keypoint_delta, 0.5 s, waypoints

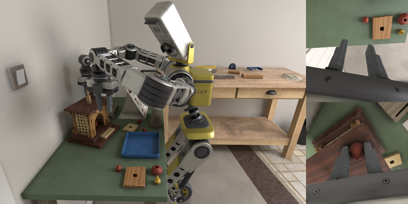R -384 414 1096, 0 100 0, 62 0 78, 26. L -195 327 711, 0 100 0, 95 0 -31, 34. Base. Camera 633, 0 39 92, 100 0 0

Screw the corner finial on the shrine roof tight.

R500500501490500546510500453 L500500500 B500500500
